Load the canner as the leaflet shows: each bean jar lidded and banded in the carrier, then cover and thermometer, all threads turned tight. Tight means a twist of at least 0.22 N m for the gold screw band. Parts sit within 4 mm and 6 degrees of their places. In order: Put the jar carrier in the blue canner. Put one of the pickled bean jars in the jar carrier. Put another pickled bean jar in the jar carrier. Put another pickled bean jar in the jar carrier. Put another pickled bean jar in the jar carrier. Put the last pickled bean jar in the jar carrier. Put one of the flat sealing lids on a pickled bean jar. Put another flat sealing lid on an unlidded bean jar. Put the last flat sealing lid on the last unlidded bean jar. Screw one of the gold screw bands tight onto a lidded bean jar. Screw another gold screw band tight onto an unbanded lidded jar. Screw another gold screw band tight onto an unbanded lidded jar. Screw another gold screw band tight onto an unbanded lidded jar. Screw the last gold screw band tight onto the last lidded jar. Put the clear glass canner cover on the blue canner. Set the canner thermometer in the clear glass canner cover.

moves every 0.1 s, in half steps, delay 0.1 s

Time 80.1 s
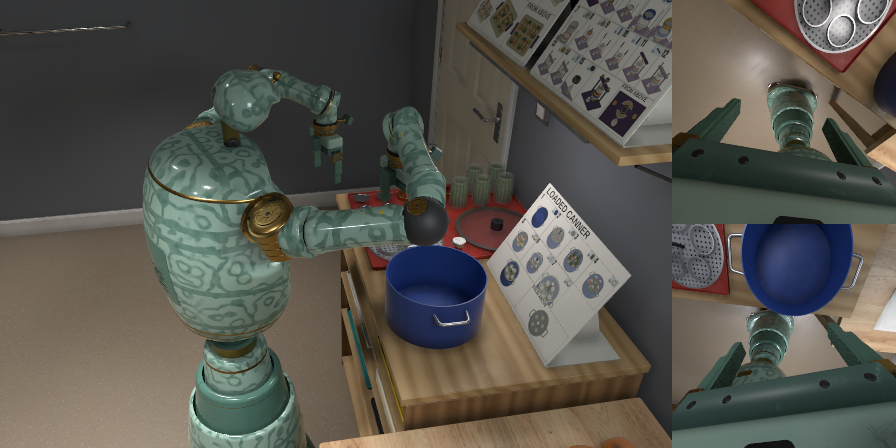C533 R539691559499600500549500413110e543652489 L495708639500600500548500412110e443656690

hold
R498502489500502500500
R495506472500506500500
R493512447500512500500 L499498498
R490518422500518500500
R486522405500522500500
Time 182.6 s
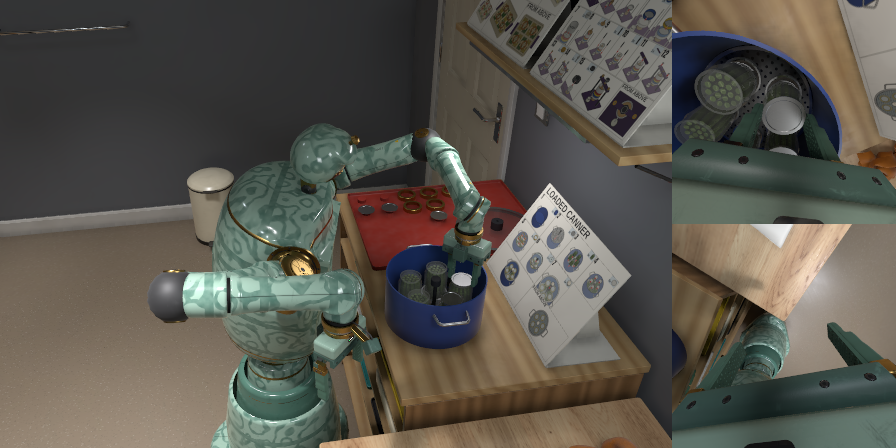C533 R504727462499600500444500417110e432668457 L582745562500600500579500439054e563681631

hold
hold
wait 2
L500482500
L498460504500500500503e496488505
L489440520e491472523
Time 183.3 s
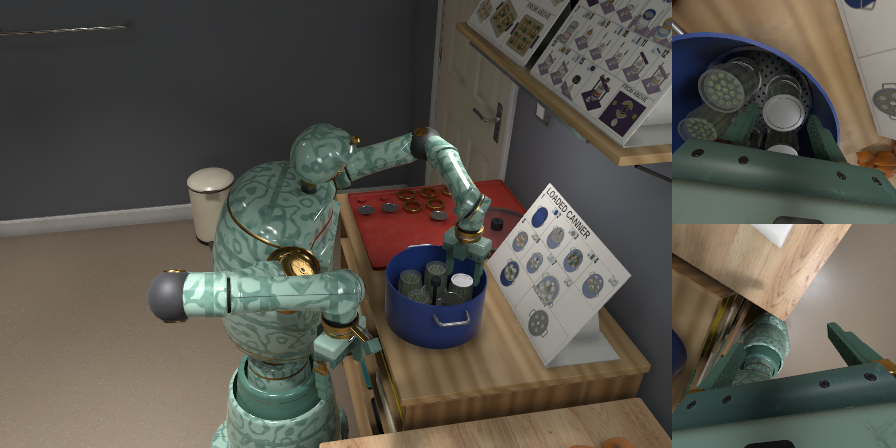C533 R504727462499600500444500417110e432668457 L582743562500600500579500439066e563680631

L480434542498502501500e482460544
L466452571498506501500e477466576
L455484598500506500500e474484600
L452496610500506500500e467496612
L448500613501508502500e460504612
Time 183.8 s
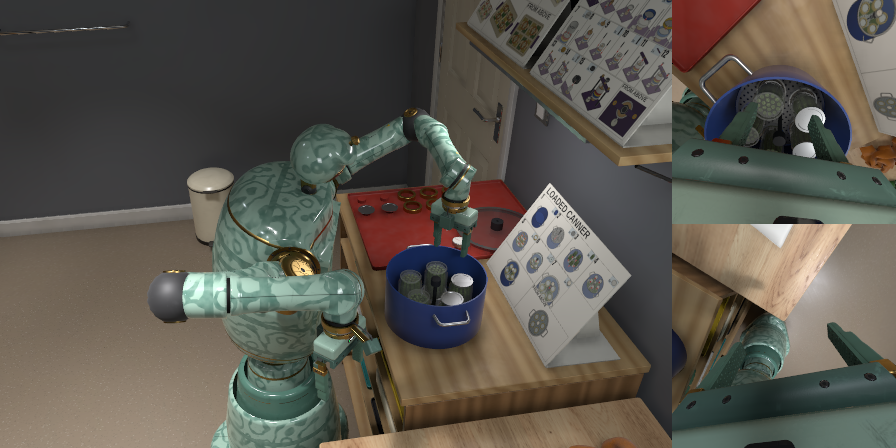C533 R504727462499600500444500417110e432668457 L575732580501600499577499436068e558673648

L447500611504508502500e454510606
L449502610504508502500
L449504610501508502500
L447508611501506502500
L448512613501506502500
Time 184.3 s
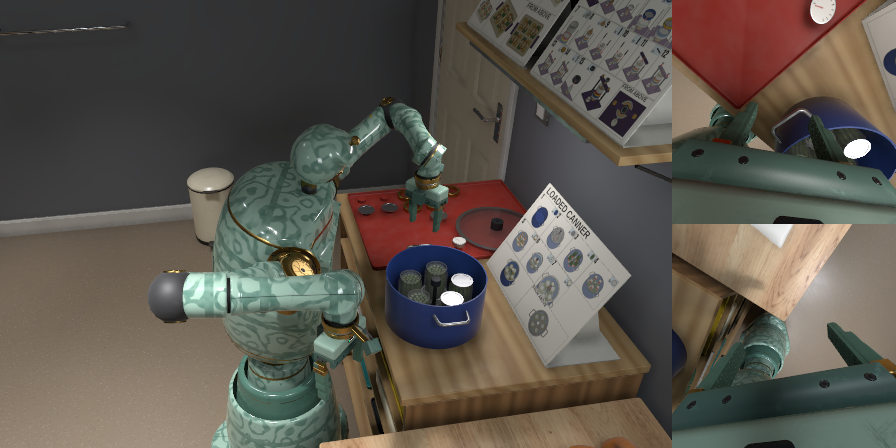C533 R504727462500600500444500417110e432668457 L561732610501600499572499431068e544677678

L450514611501508502500
L448518613502508503500
L447520611504508502500
L448522608503508501500
L447522611501508502500
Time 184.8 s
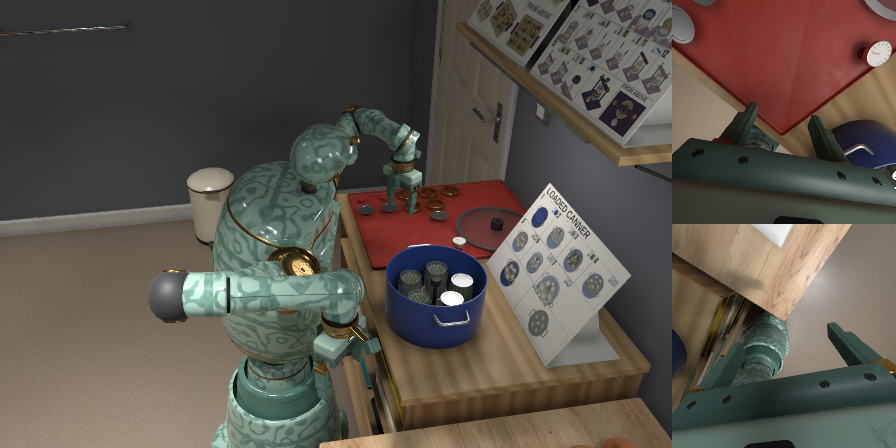C533 R504726462500600500444500417110e432668457 L548736640501600499567499426068e517692702

L448522613501508502500
L450520609503508501500e373572509
L449520610504506502500e371548496
L446522609504506502500e371528484
L452536603504506502500e382524476
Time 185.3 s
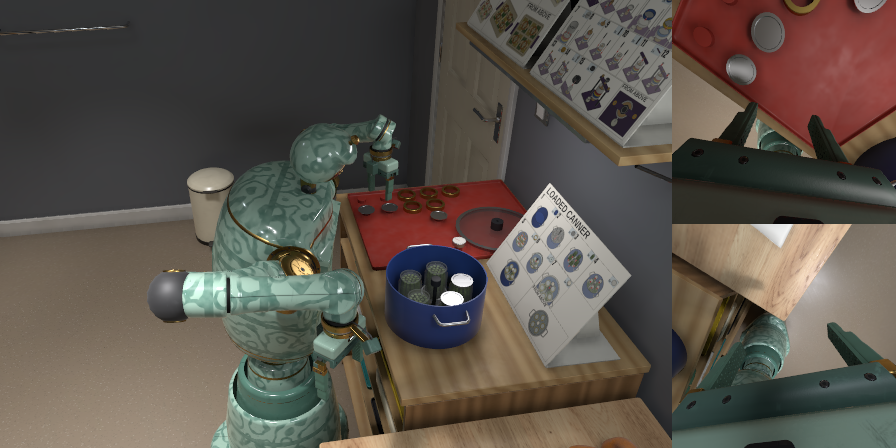C533 R504727462500600500444500417110e432668456 L533743672501600499562498421068e474715706

L459552589504506502500e406520472
Re498502501 L471570561e433524473
Re499500498 L483580531e455524477
L492568513
L496548505
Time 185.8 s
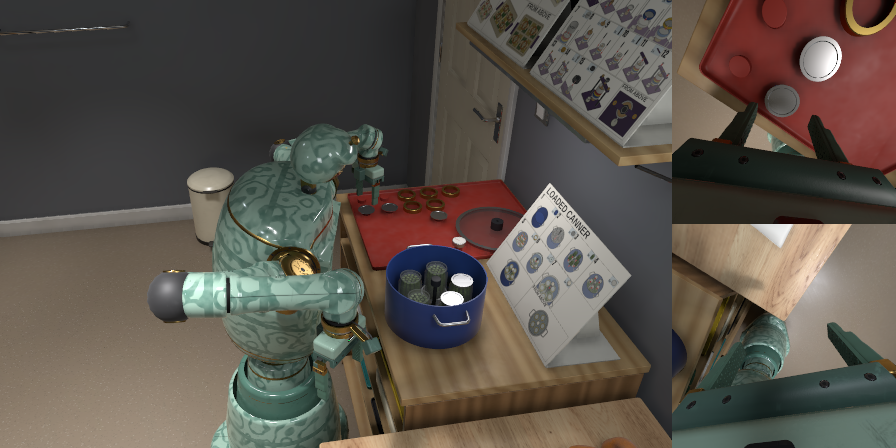C533 R504726462500600500444500417110e432668457 L527759686500600500559500420068e459721700

L498524501
hold
hold
hold
L501508502
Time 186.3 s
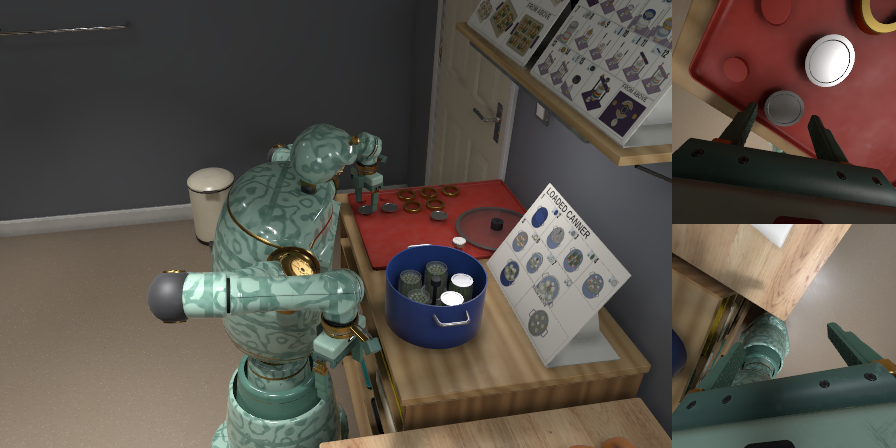C533 R504726462500600500444500417110e432668456 L527763686500600500559500420068e457724699

L501516502
L500518500
L500516500
L500510500
L500504500
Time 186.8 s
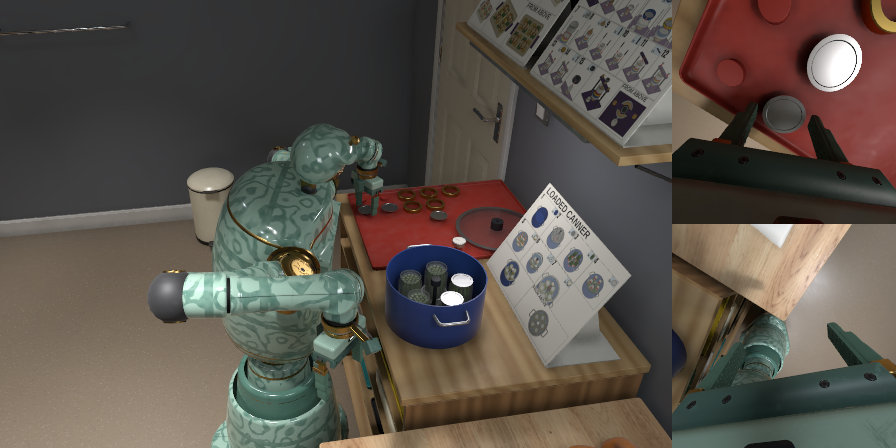C533 R504726462500600500444500417110e432668456 L527767686500600500559500420068e457726698

Le501510497
L500500500500500500484
L500498500
hold
hold
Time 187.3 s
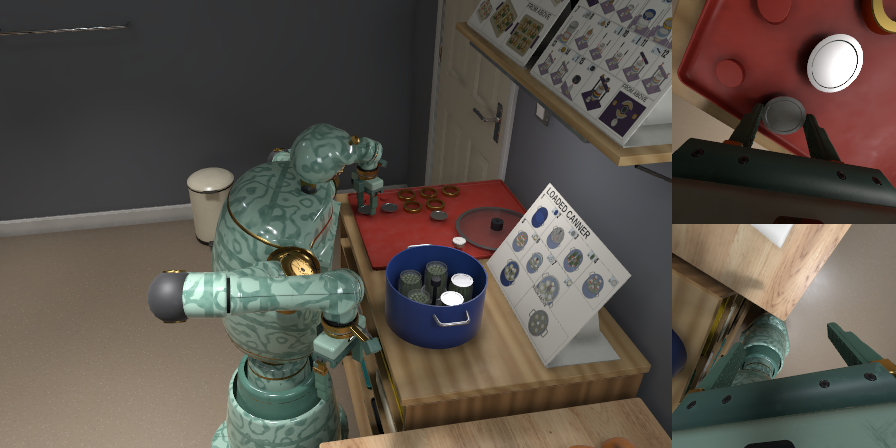C533 R504726462500600500444500417110e432668456 L527767686500600500559500420055e457727698

hold
L500500500500500500496
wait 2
L500480500
L500456500
L503430493e515454519
Re500500500 L510414483e526444524
L526424456e549440530
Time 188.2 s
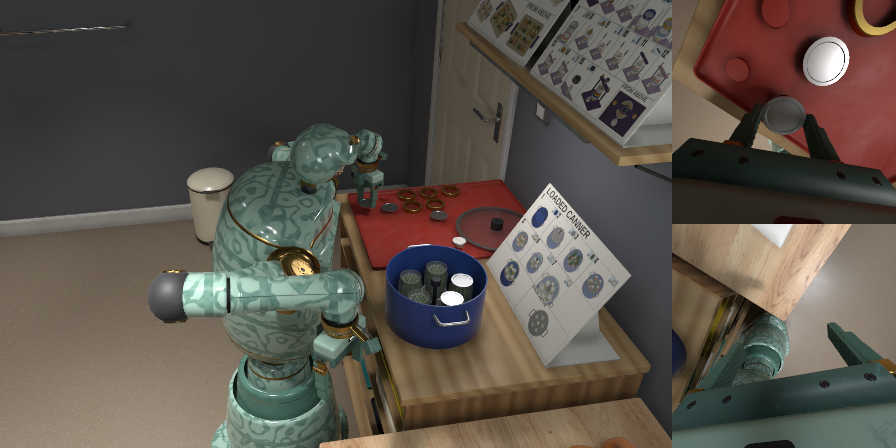C533 R504726462500600500444500417110e432668456 L528758686500600500559500420055e458721700

L540442427e576446533
L549460409498502501500e602456530
L553472401
L553478401499502498500
L552478399499502498500
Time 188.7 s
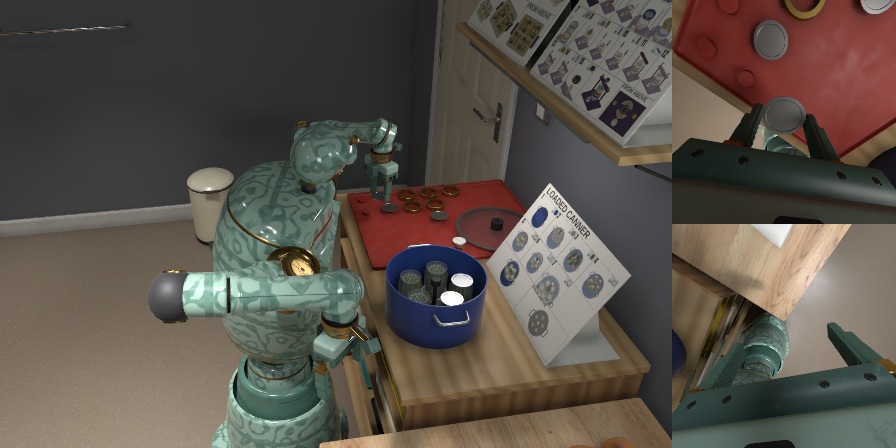C533 R504727462499600500444500417110e432668456 L538744666499600500559501419055e481707708

L552476399
L555476400
L552478399499502498500
L551478397e628470442
L546478396499502498500e615468434
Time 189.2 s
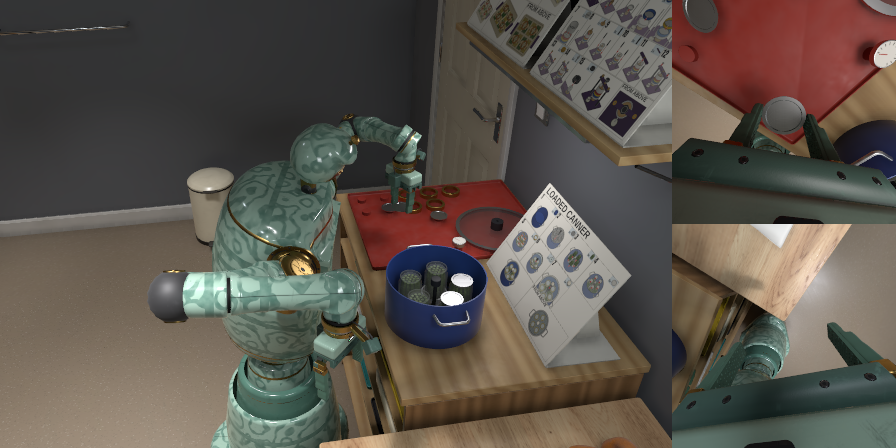C533 R504726462499600500444500417110e432668456 L552738639500600501558501418055e519700702

L539480394497502499500e600460427
L531484389e586446420
L525484387499502498500e577444411
L515484383e569442405
L507488382e558452400
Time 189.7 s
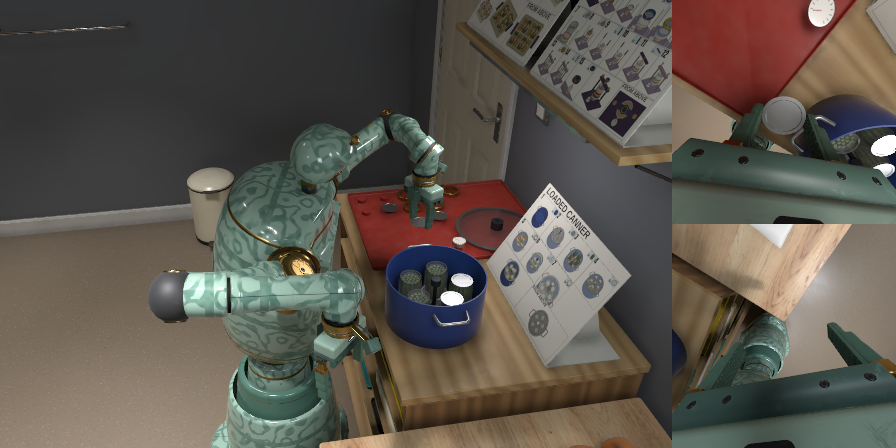C533 R504726462499600500444500417110e432668456 L561733610499600501556501417055e546687680

L498492383497502499500e545450395
L490494381e535452392
L482496381e529466393
L479498384499502498500e525480387
L477496385e508468388
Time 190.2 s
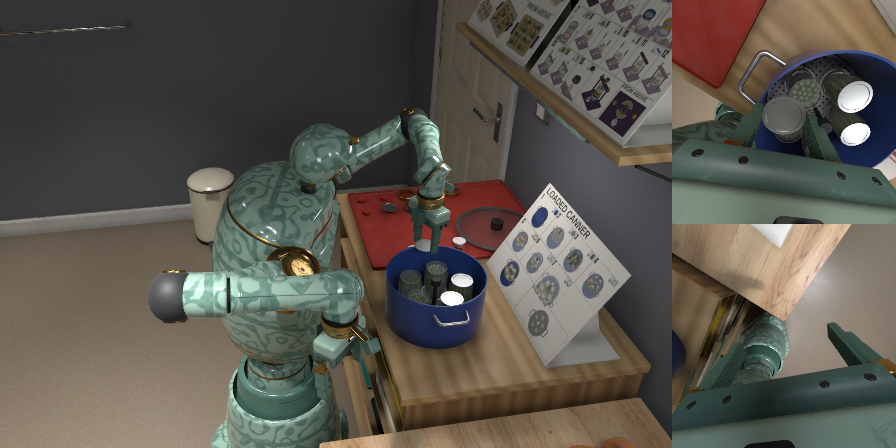C533 R504727462499600500444500417110e432668456 L559732578499600501555501417055e558675651

L476500386e498470387
L476510398
L480524414
L490534449497502499500
L497536481
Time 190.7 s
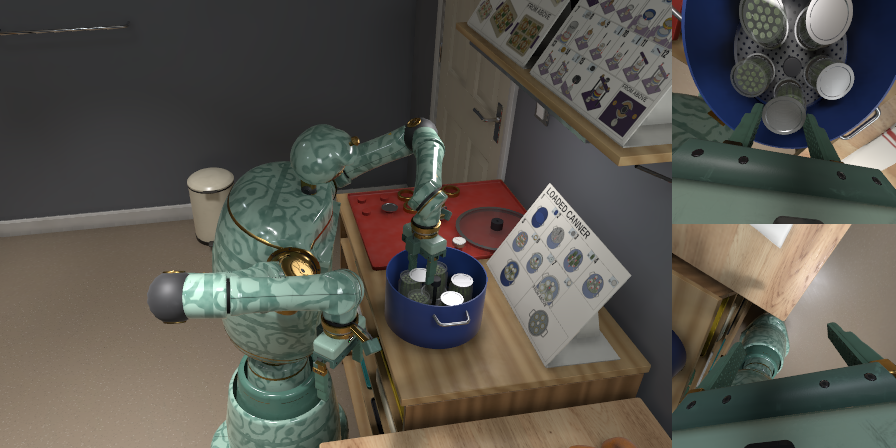C533 R504727462499600500444500417110e432668457 L553734550499600501554501416055e559671621

L501522497
L501508502
hold
hold
L500510500
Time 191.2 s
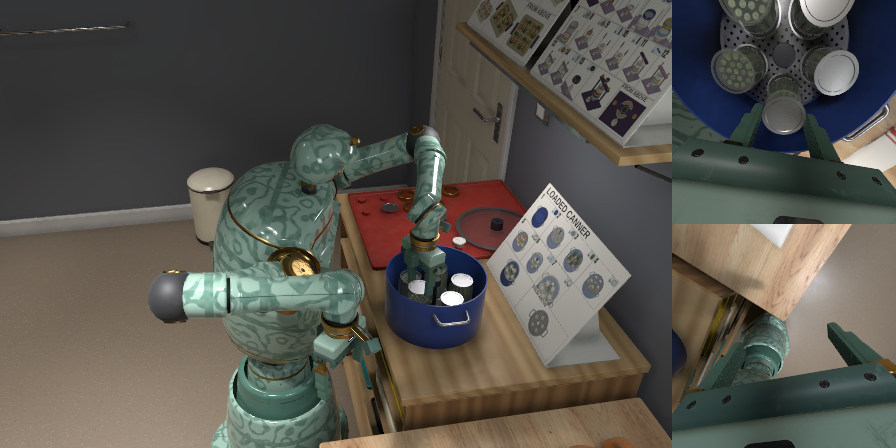C533 R504727462500600500444500417110e432668457 L553739547499600500554500416055e560674619

L500520500
L500520500
L498516501
L498516501
L500514500
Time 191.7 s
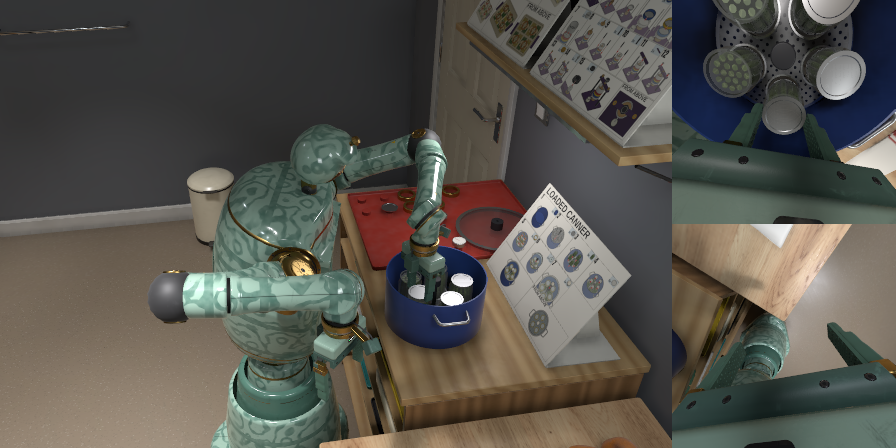C533 R504727462499600500444500417110e432668457 L553744547499600500554500416055e561676619

hold
L498502501499500498510
L498500501
hold
hold
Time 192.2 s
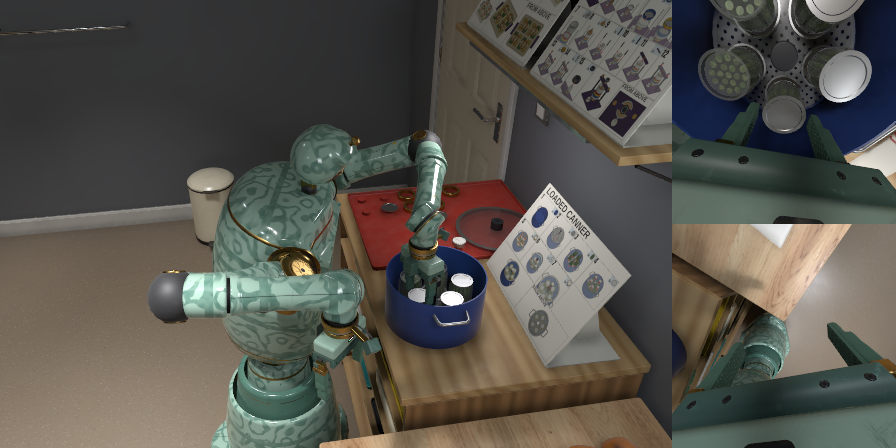C533 R504727462500600500444500417110e432668457 L552746547500600500553500415065e561677619

hold
hold
L500478500
L498456504500500500503
L497438524e489468527
L496434551
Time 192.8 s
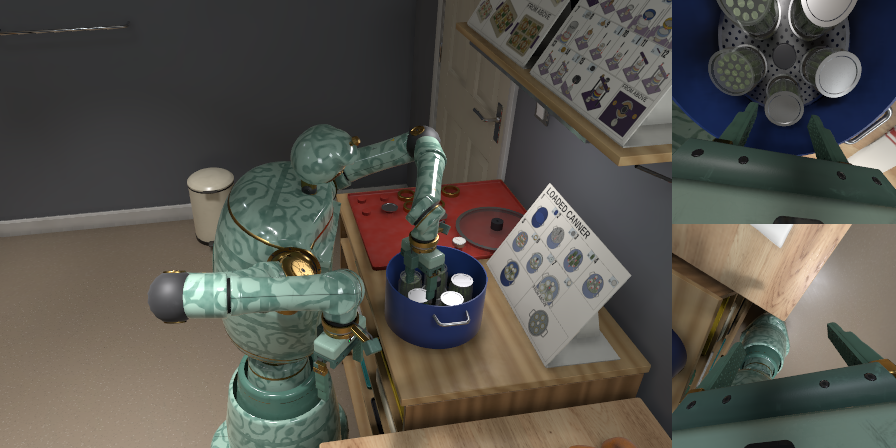C533 R504727462499600500444500417110e432668457 L552739548500600500554500416068e560674619

L495454585
L493482611
L492498624e479488618
L493500628e468492623
L492500627
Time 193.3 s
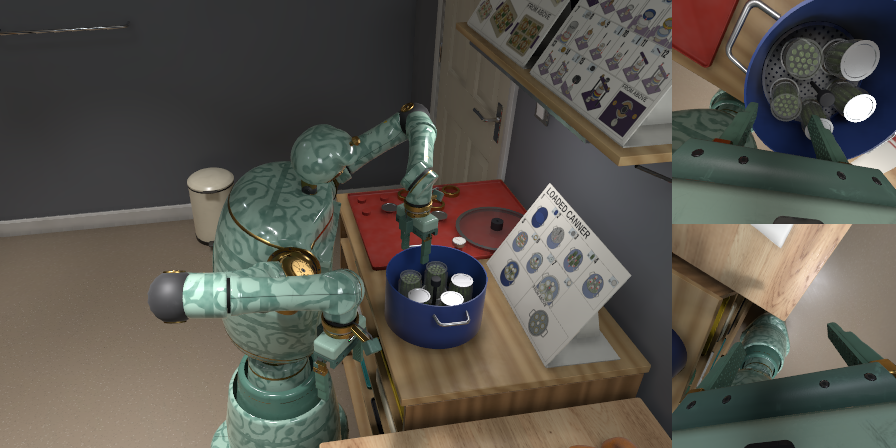C533 R504726462500600500444500417110e432668457 L552731575501600499554499416068e556668644

L492502627
L493504628
L492504627
L493508628
L492514627
